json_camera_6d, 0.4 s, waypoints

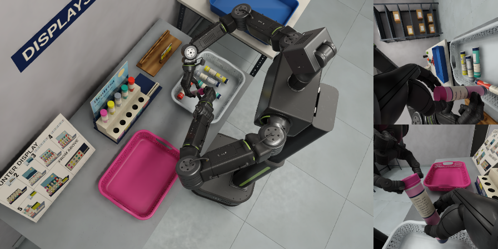R 42 -155 1623, 50 63 59, -65 72 -23, 26, tips 13 19 105, 20 58 106, 5 58 106, -9 36 47, -18 35 43. L 73 -151 1540, -47 -46 76, -86 44 -26, 25, tips 13 -20 104, 20 -57 105, 5 -56 105, -8 -34 50, -18 -33 45. Base. Camera 1641, 14 -35 -93
{"right": {"position": [0.042, -0.155, 1.623], "rotation": [0.572, 0.275, -0.773, -0.652, 0.724, -0.226], "gripper": 0.026, "thumb": [0.013, 0.019, 0.105], "index": [0.020, 0.058, 0.106], "middle": [0.005, 0.058, 0.106], "ring": [-0.009, 0.036, 0.047], "little": [-0.018, 0.035, 0.043]}, "left": {"position": [0.073, -0.151, 1.540], "rotation": [0.216, 0.770, 0.600, -0.857, 0.444, -0.262], "gripper": 0.025, "thumb": [0.013, -0.020, 0.104], "index": [0.020, -0.057, 0.105], "middle": [0.005, -0.056, 0.105], "ring": [-0.008, -0.034, 0.050], "little": [-0.018, -0.033, 0.045]}, "base": [0.000, 0.000, 0.000]}

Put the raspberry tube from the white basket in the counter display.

{"right": {"position": [0.034, -0.173, 1.614], "rotation": [0.587, 0.281, -0.760, -0.647, 0.726, -0.232], "gripper": 0.037, "thumb": [0.014, 0.014, 0.105], "index": [0.020, 0.063, 0.106], "middle": [0.005, 0.063, 0.106], "ring": [-0.009, 0.034, 0.050], "little": [-0.018, 0.035, 0.045]}, "left": {"position": [0.067, -0.144, 1.542], "rotation": [0.241, 0.754, 0.611, -0.840, 0.477, -0.258], "gripper": 0.010, "thumb": [0.014, -0.039, 0.098], "index": [0.018, -0.048, 0.102], "middle": [0.005, -0.046, 0.101], "ring": [-0.009, -0.034, 0.049], "little": [-0.018, -0.034, 0.043]}, "base": [0.000, 0.000, 0.000]}
